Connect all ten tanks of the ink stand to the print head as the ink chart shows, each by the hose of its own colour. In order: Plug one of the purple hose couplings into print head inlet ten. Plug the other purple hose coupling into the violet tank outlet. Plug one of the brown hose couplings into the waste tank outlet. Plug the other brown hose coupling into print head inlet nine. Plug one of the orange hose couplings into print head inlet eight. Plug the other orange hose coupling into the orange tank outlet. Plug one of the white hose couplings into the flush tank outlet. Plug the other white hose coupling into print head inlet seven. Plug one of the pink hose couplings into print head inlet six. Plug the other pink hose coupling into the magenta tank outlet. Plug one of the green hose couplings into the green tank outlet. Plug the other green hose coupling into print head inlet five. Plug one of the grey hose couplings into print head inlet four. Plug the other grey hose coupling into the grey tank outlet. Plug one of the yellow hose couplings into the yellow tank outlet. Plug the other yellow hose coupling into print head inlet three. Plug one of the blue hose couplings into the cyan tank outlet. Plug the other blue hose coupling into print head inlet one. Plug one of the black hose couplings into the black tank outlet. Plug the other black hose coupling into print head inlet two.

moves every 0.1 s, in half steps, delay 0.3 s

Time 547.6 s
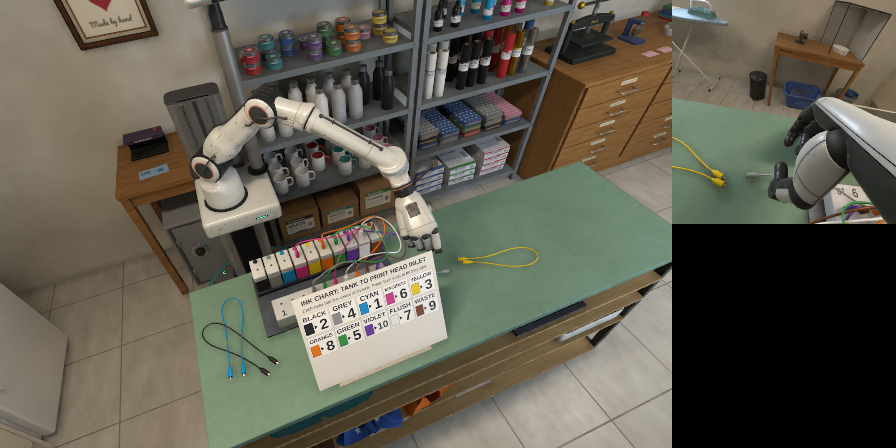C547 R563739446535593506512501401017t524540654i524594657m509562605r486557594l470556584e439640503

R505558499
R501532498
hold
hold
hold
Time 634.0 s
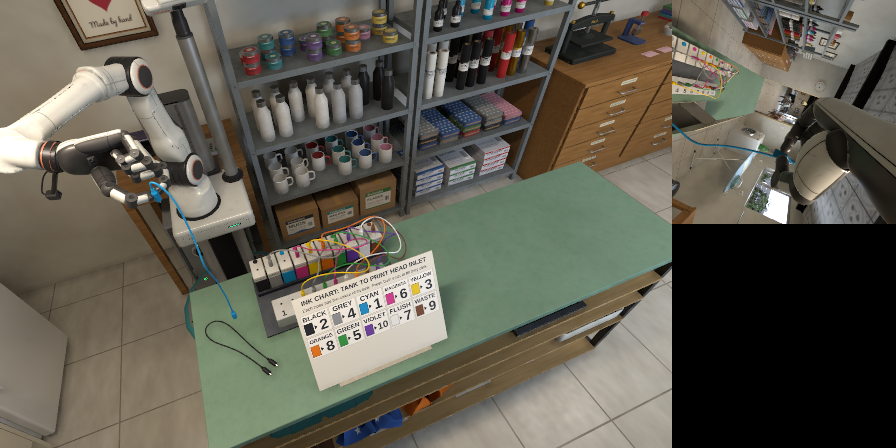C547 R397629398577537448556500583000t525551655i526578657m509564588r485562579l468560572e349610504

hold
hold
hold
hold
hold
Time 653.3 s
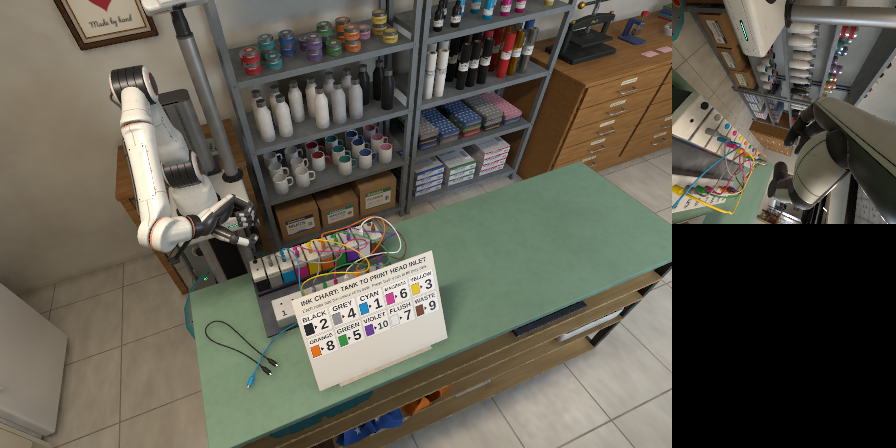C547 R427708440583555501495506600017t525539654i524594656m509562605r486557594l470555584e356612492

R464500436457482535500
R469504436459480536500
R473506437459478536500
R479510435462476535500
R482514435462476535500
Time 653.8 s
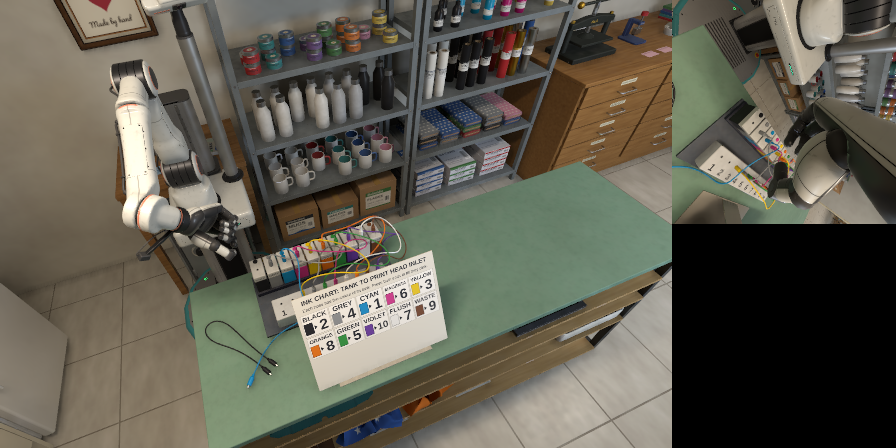C547 R414708423568573487476539589017t525539654i524594656m509562605r486557594l470555584e355611498

R486520435464474536500
R490526435465472537500
R497536437468470537500
R502544440469468535500
R507552446472466534500
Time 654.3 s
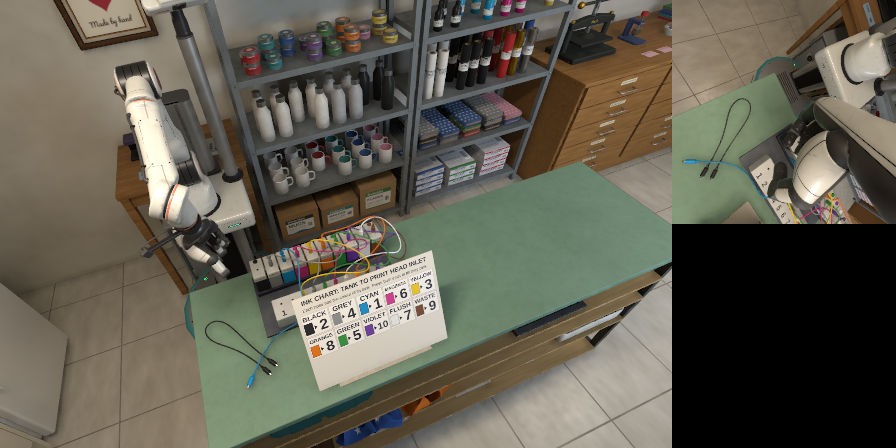C547 R407713404547584473442552562017t525539654i524594656m509562605r486557594l470555584e358612495

R514560450476462535500
R521572454479460534500
R525580459480458532500
R530592460484456530500
R531600458487460525500
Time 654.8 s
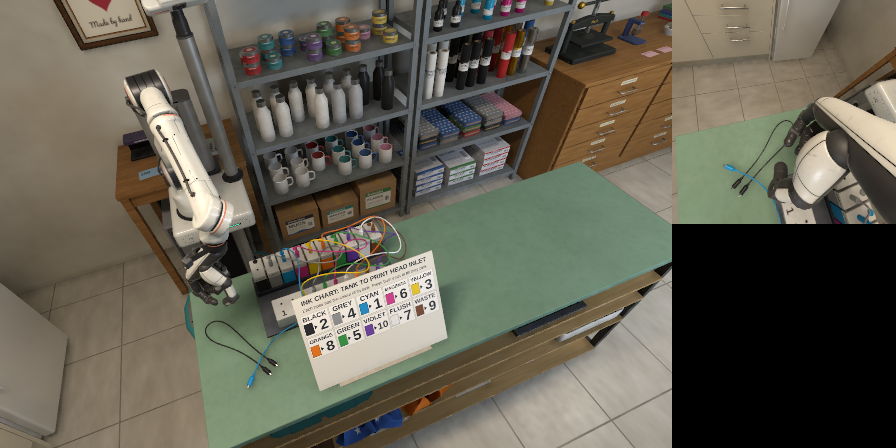C547 R407726388529589464412540526017t525539654i524594656m509562605r486557594l470555584e368616487

R527600460491470518500
R519590465495484509500
R511574471496494502500
R505556480497498501500
R502528489
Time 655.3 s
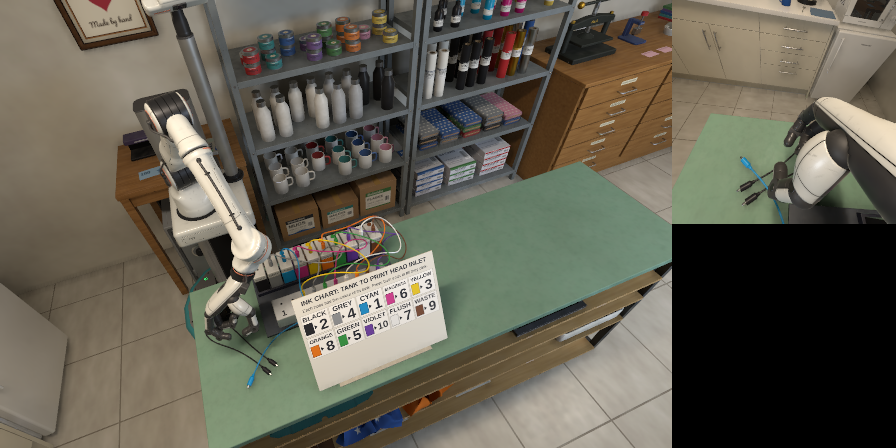C547 R413751376520591463402517489017t525539654i524594656m509562605r486557594l470555584e382626473

R499508497
hold
hold
R502492485510512499500t500502500i500497500
R506486468522526499500t500505500i501495500
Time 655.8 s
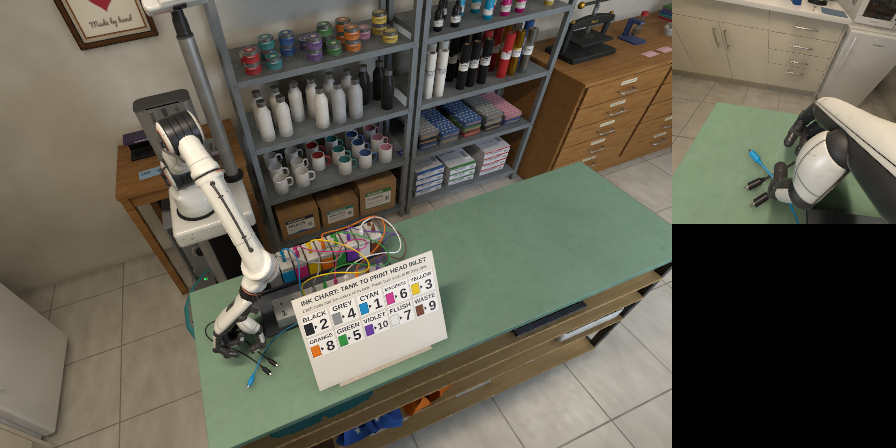C547 R415764371519591463402515486017t525539654i524594656m509562605r486557594l470555584e387633466

R511488460528532501500
R512496461529534499500i500496500
R510506461526532500500t500502500
R507516466524528499500
R505526477518520497500t500500499i501497499r500500499
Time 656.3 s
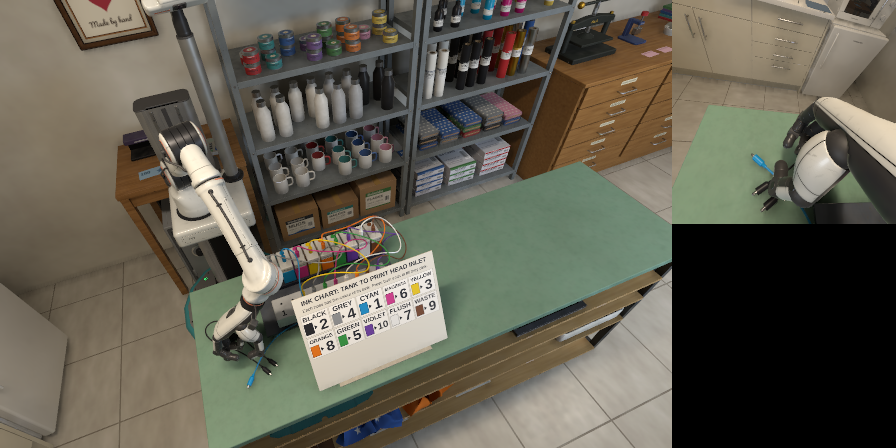C547 R416762366514595471401515503011t525543655i525590657m509562605r486557594l470555584e390640459

R502532485511512497500t500499500i500499500r500499500
R501538494t500501499i500498499r500500499
R499544497t500501500i500501500r501500500
R499542502498500499500t500501500r500501500
R499534502
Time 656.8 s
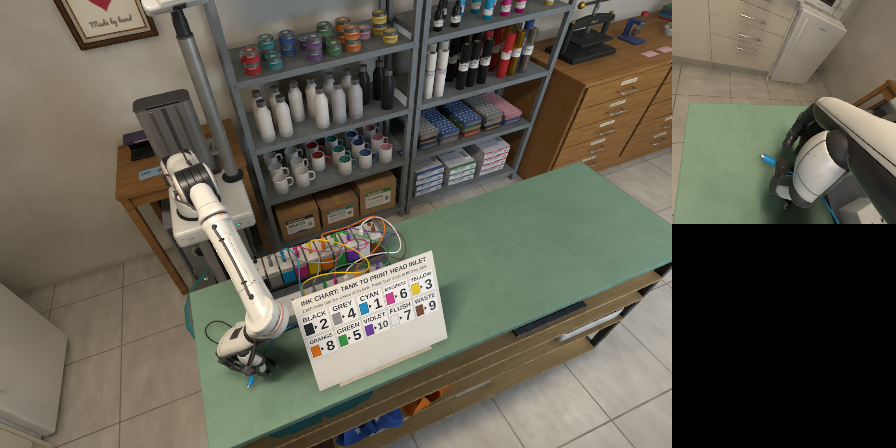C547 R418767359509599488405512528008t525545654i525587656m509562605r486557594l470555584e394663444

R499524502
R498516499
R497508501
hold
hold
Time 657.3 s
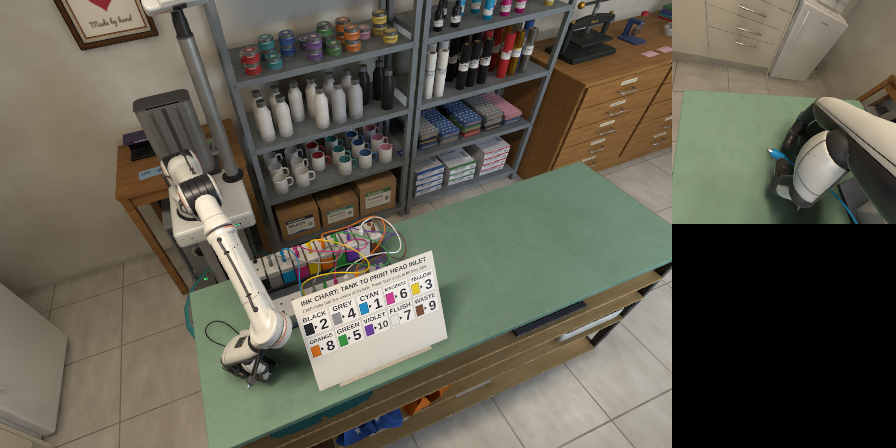C547 R419778359509599488405512529008t525546654i525588656m509562605r486558594l470555584e395669442

hold
R499500502t500501500i500499500
R499502502t500504500i500495500
R497502501
R497500501t499504500i500495500
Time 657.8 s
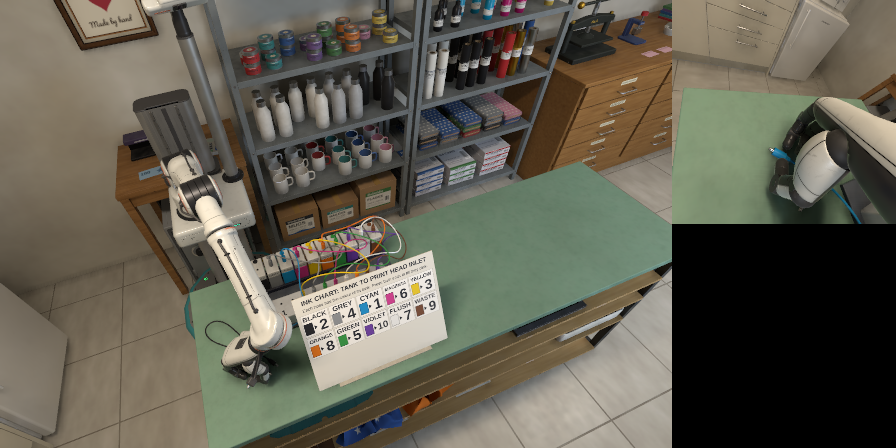C547 R419779359509599488405513529008t525546654i525588656m509562605r486558594l470555584e395669442

Ri500495500
Rt500502500i501495500
Rt500503500i500495500
Rt501502499i501496498
Rt502511494i502489493m500500497r500500496l500501497
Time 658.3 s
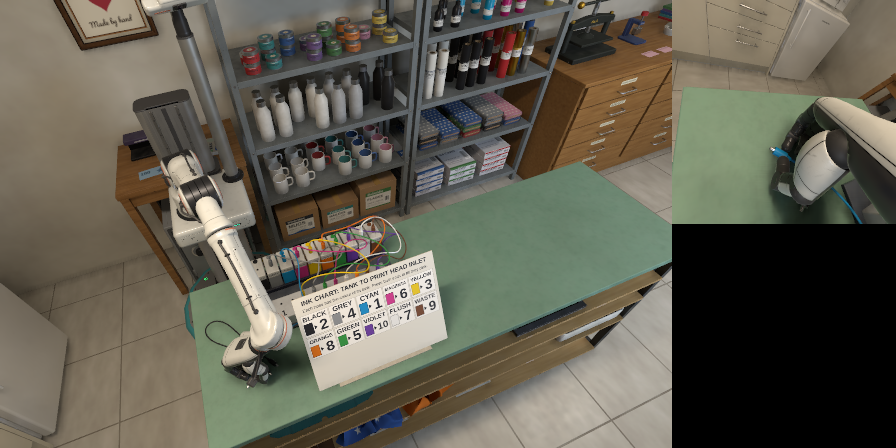C547 R419780359509599488405513529000t524550654i526582657m509562605r486558594l470555584e395670442

Rt503519489i504481487m500499495l501500496
Rt503522488i504479487r500500496l501501496
Rt503523488i504478487m500500495r500500496l501501496
Rm500500495r500500496
Rr500501496l500501497
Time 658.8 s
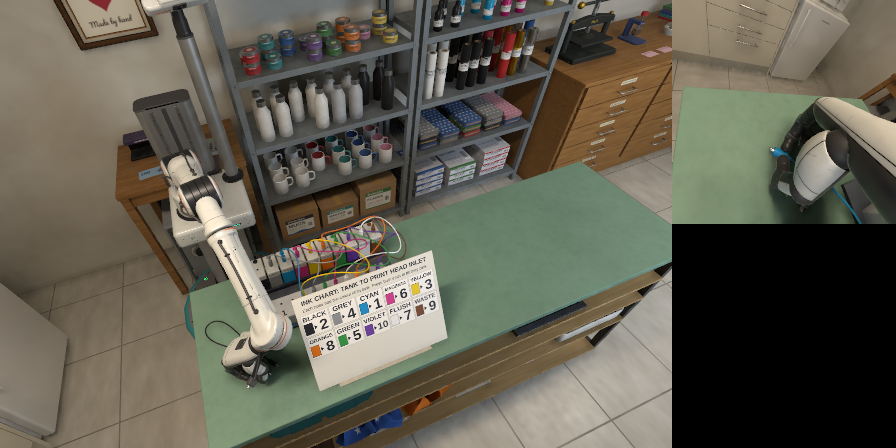C547 R419780359509599488405513529000t525552653i527579656m509561602r486557590l470556581e395670442

Rm500500496r500501496l500501497
Rm500500496r500501496l500501497
hold
Rm500501496r499501496l500501497
hold
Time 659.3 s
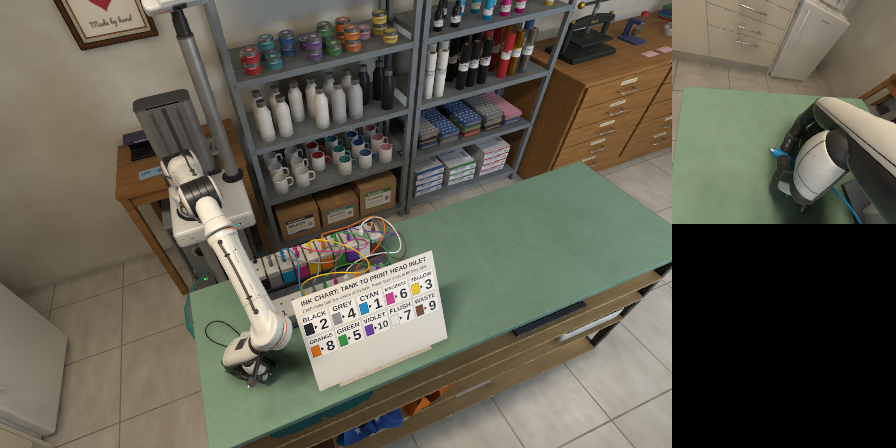C547 R419780359509599488405513529000t525552654i527579657m509561595r486558585l470558576e395670442

hold
R497480501m500502498r500502498l500501499
R496460500
R494436499
R494422499
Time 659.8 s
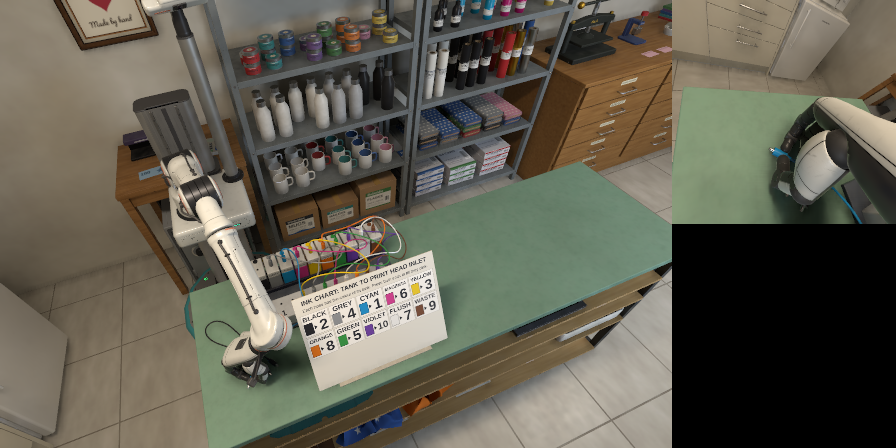C547 R419780359509599488405513529000t525552654i527579657m509562590r486559580l469559573e395670442

R494402501
R496388507
R496380514499504497500
R499382525500508493500
R499382537499514486500
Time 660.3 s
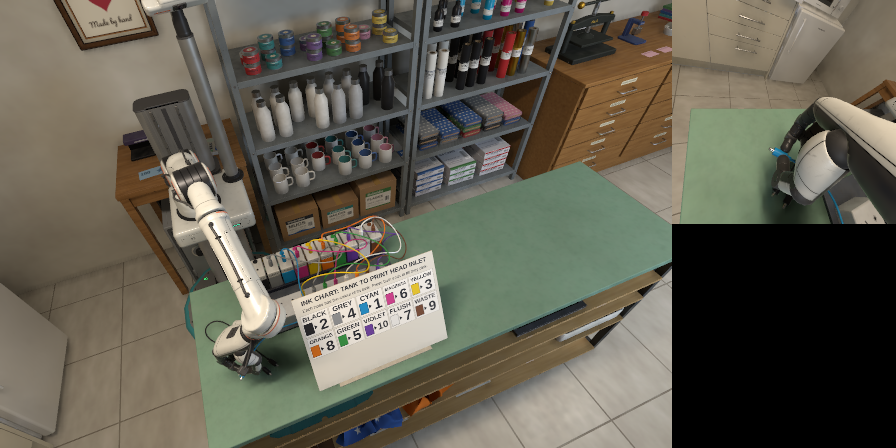C547 R418759358510599487405513528000t525552654i527579657m509564589r486560579l469560572e393660445

R499388547501520479500
R499392556502526473500
R501394564506532468500
R505400569508534465500
R513404574510534464500
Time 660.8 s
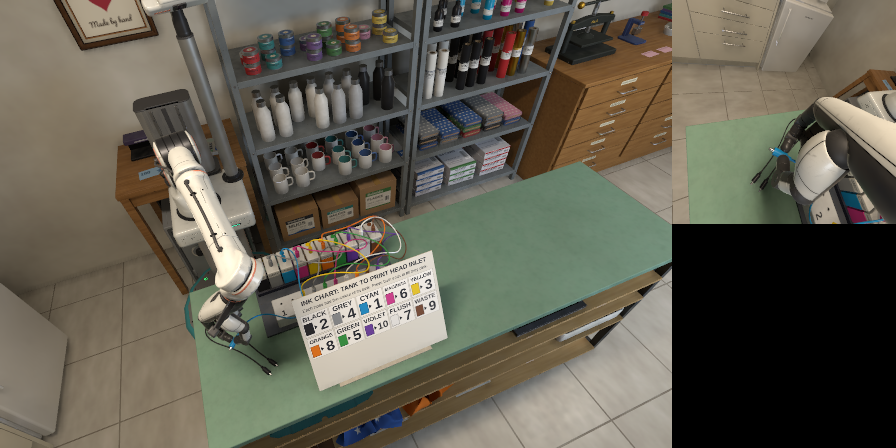C547 R419728366521596484412526539000t525552654i527579657m509564589r486560579l469560572e386642455

R523412580515534465500
R535424585518532464500
R546438589525530464500
R554450592528526466500
R564464591533524466500
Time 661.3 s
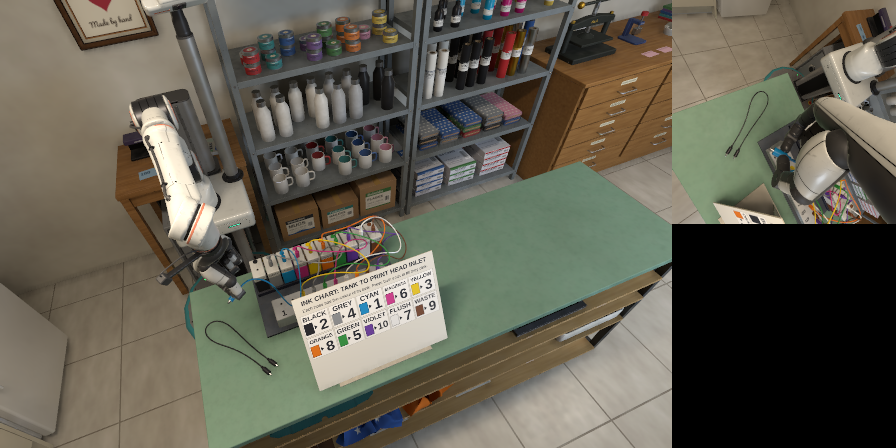C547 R424702385545587480441546566000t525552654i527579657m509564589r486560579l469560572e372624471

R570470592538522469500
R574476590540518473500
R577478585539516475500
R582484581540512477500
R588486575539506479500
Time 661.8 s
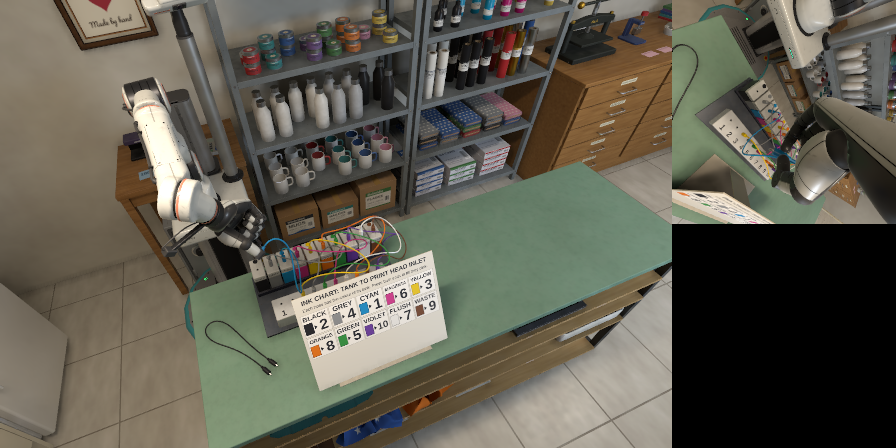C547 R442690410564576488472537589000t525552654i527579657m509564589r486560579l469560572e367617482

R596492566535502482500
R603498561532498487500
R605502555523496489500
R603506550515496491500
R583518537
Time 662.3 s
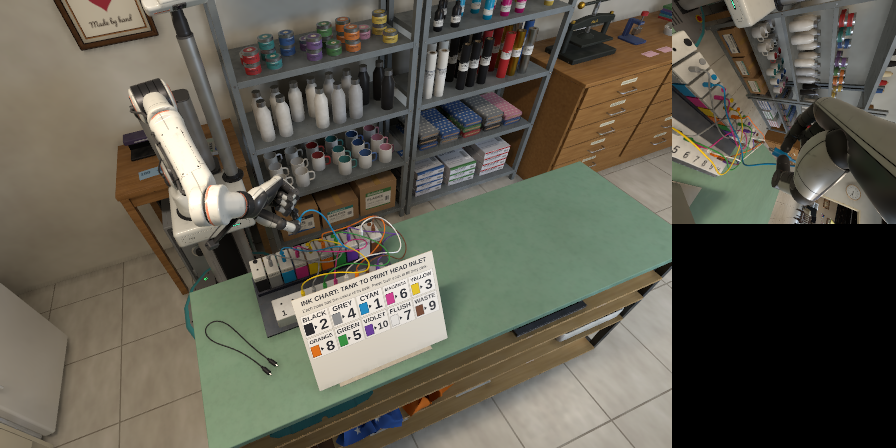C547 R466687431575566506484509598000t525552654i527579657m509564589r486560579l469560572e370618481

R550530519503500495500
R481532488
R421532461
R392532447
R393536448
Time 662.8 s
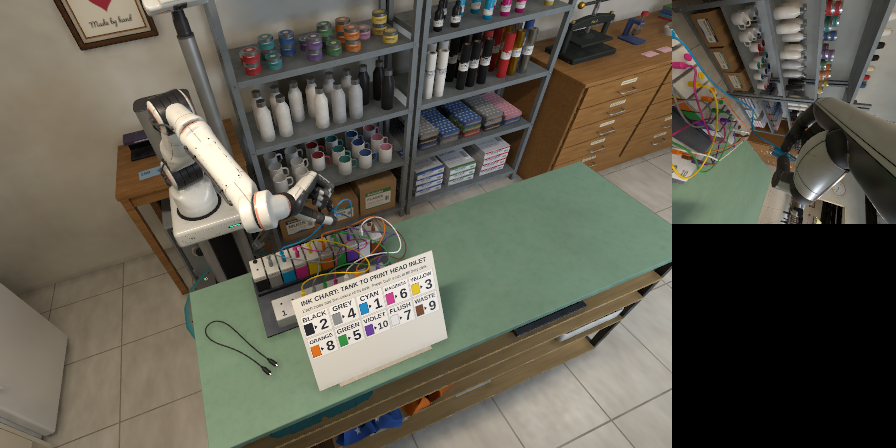C547 R487692440577563514482500598000t524552654i527579657m509564589r486560579l469560572e382624476

R398544449
R402554449501498503500
R409568449
R422580452
R435592457
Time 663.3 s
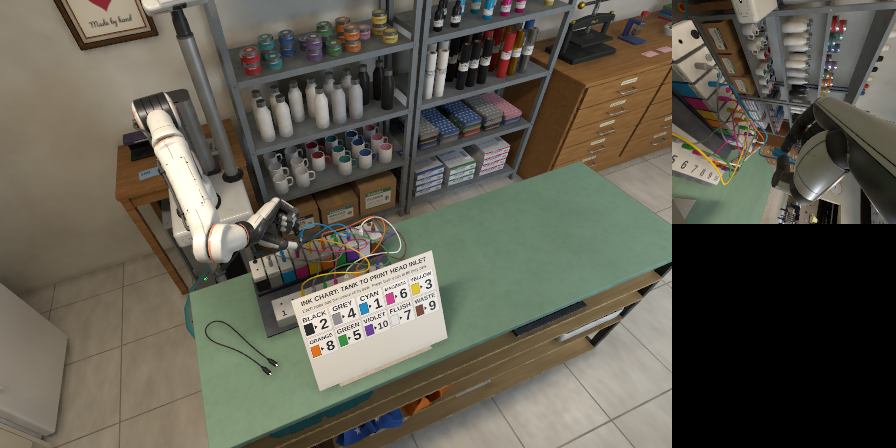C547 R460701426578561514482500598000t525552654i527579657m509564589r486560579l469560572e373623472

R448600466
R466600479
R481590488
R490572496
R496554500
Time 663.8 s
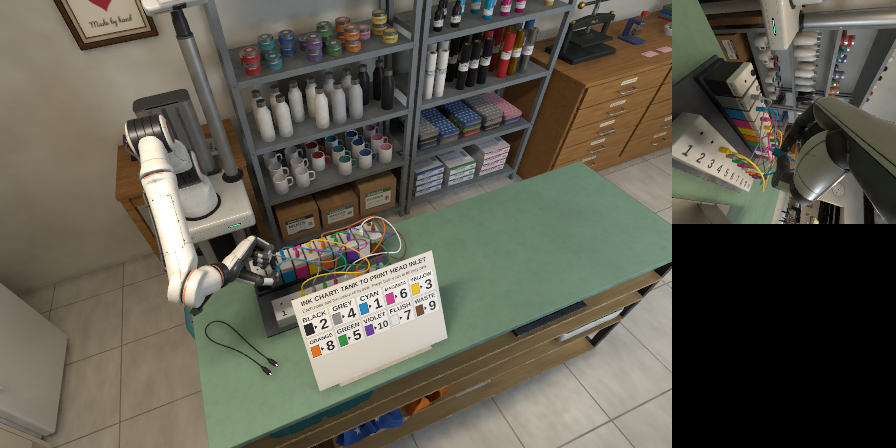C547 R443725415578561515482499598000t525552654i527579657m509564589r486560579l469560572e371631460

R497528501
hold
hold
hold
R499512502500500496500
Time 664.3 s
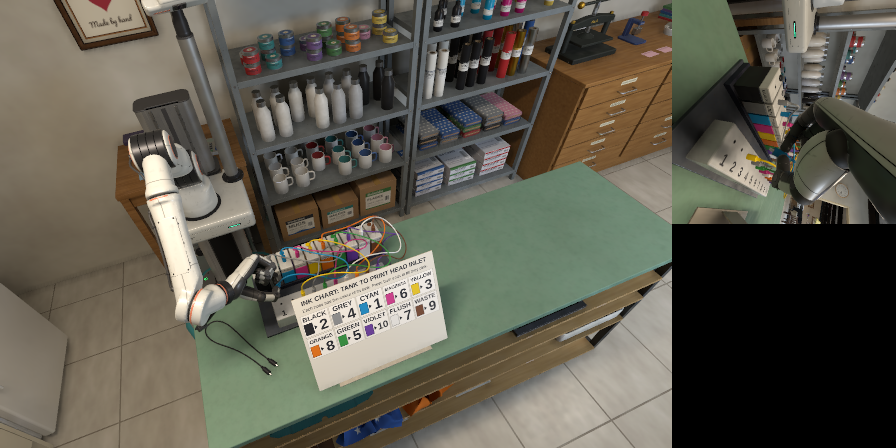C547 R441740413578561515482499598000t525552654i527579657m509564589r486560579l469560572e372638452

R498528503503502488500
R498544503506502483500
R499548502506502478500
R499548502506502478500
R498544503506502483500
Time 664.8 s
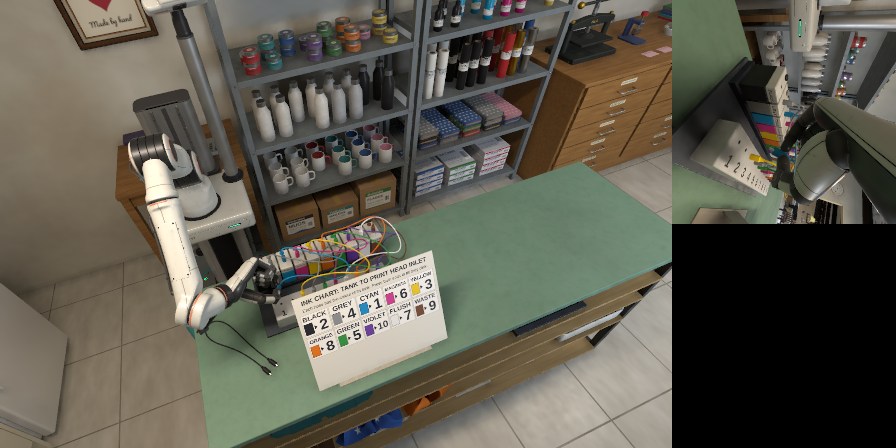C547 R441744414581557515482499598000t525552654i527579657m509564589r486560579l469560572e372639451

R498534503504502490500
R499524502500500496500
R499516502499500497500t504523487i504479487
R499512502
R499508502
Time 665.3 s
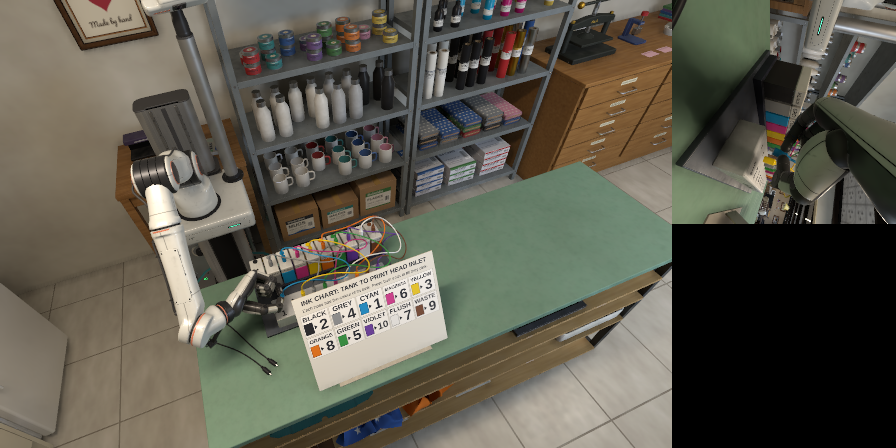C547 R442755414589543517483496598000t525552654i527579657m509564589r486560579l469560572e372650442

R497506501
R494504501
R491502499
R489502498
R487502499
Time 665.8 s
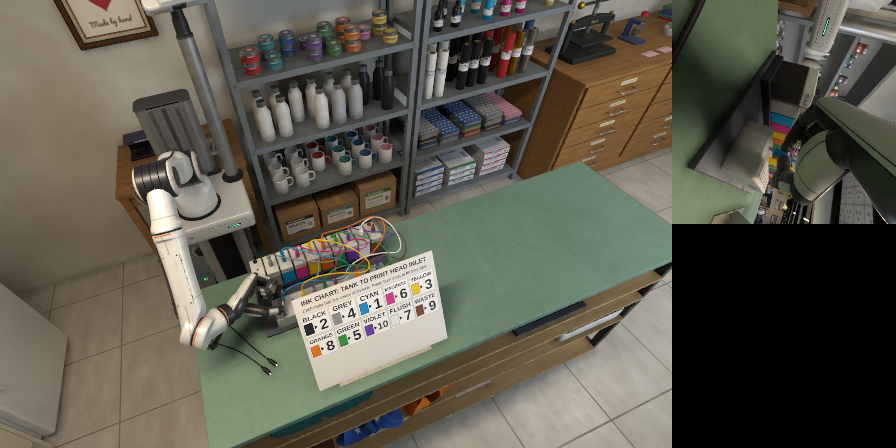C547 R442757414589542517483496599000t524552654i526579656m509564589r486560579l469560572e372653440

R482502498
R479502496
R485504498
R493506500
hold
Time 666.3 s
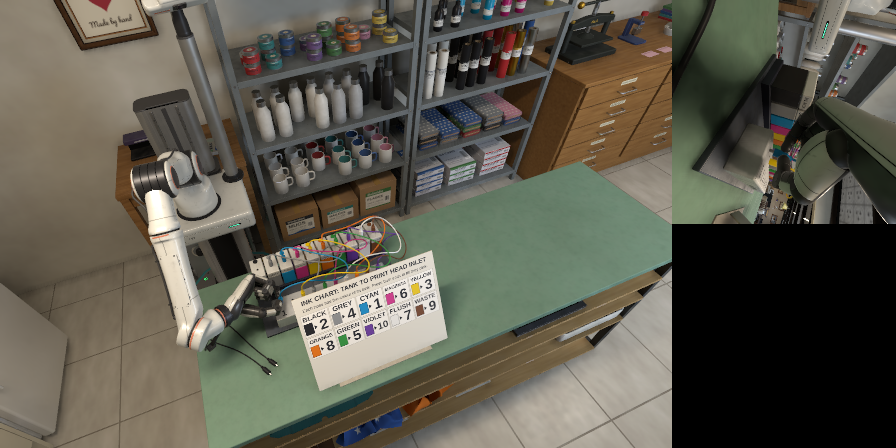C547 R440757413589542517483496599000t523552654i526579657m509564589r486560579l469560572e371653440

hold
hold
R494506501
R496508502
R497510501
R497512501
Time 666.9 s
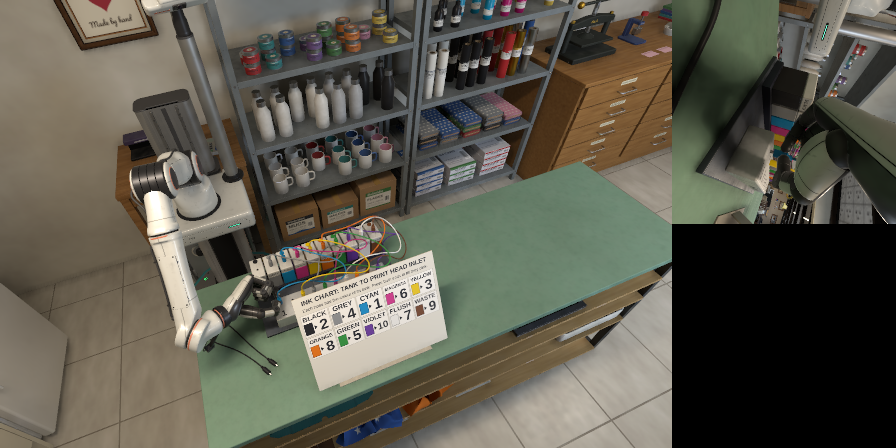C547 R439758413589542517483496599000t524553654i526579657m509564589r486560579l469560572e370653440

R497514501
R497514501
R499516502
R500512500
hold
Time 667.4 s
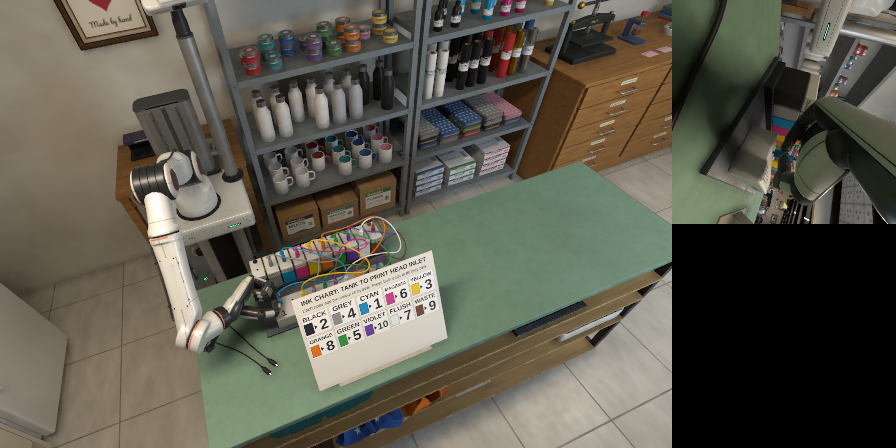C547 R439759413589542517483496599000t523553654i526579657m509564589r486560579l469560572e371654439

Rt505522488i505477485
R497510501
hold
Rt504517491i504482489
R497504501t501506498i501493497
R497498501t500499500i500501500
R496496500t500498500
R496492500i500502500
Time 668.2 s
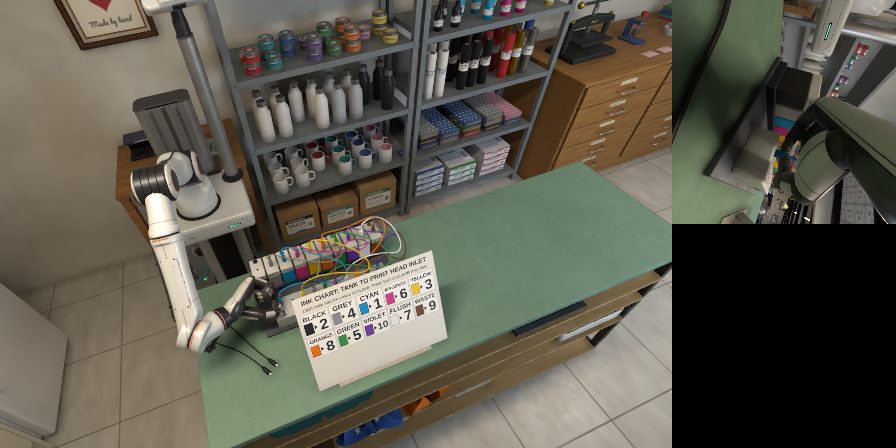C547 R439760413589543517484496599000t522553654i526580657m509564589r486560579l469560572e371655439

R488482500t500497500i500502500
R482470498t501494500i499507499m500499503r500499502l500499502
R479460499t501489501i498511499m500499508r500496504
R482448498t502490500i499510499m500497511r500498509l501497507
R484426499t501494500m500498510r500499506l502496506
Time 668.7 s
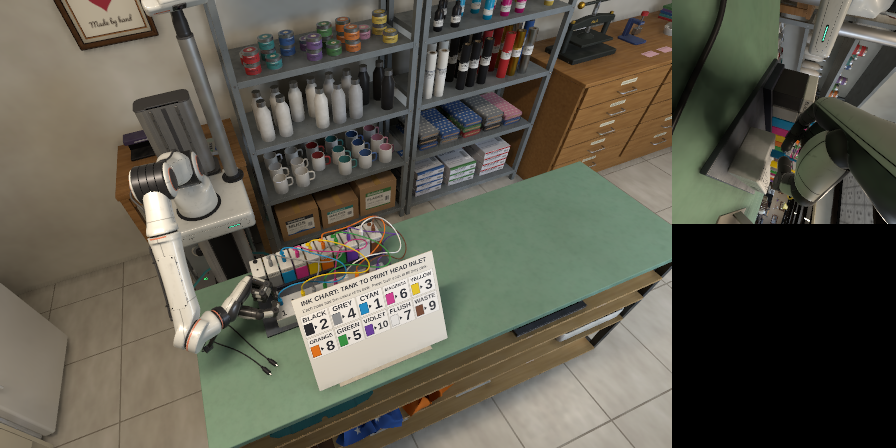C547 R437758412589542517483496599002t522550654i526582658m509564589r486560579l469560572e370653439

R486408501t501498500m500500508r500500504l501498507
R490398501m500501505r500500503l501499506
R493398500m500501503l500501504
R496412500m500500502r500500503l501500503
R497434501r500500503
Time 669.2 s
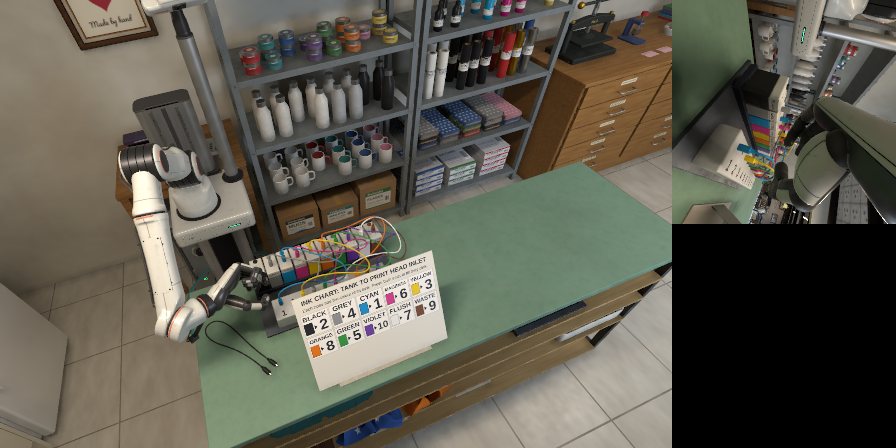C547 R433739412589543516484497599017t524540654i524594657m509561603r486557588l469556580e366643446

R499466502r500500503
Rr500500503
R501498503
hold
hold
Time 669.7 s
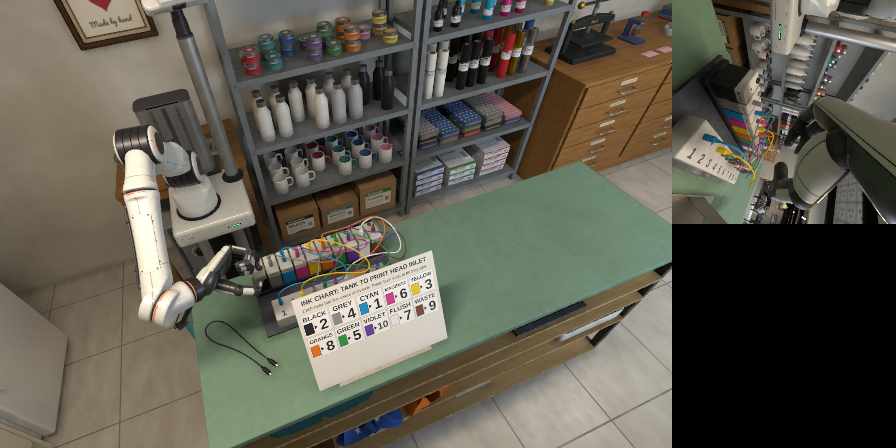C547 R432722411589543516484497599017t524540655i524594657m509562605r486557593l470556585e364634454

hold
R491484488497500501500
R485468474492498502500
R482460468478490510500
R487464468462484519500
R490470470456482525500
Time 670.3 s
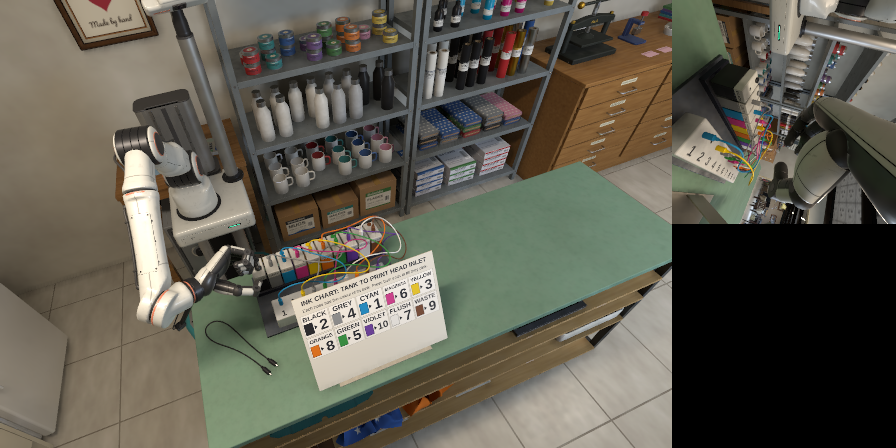C547 R432720410589543516483498599017t524540655i524594657m509562605r486557594l470556585e364634453

R489474472456482525500
R487478471456482525500
R486480473458482526500
R488484474459482529500
R489486472459482529500
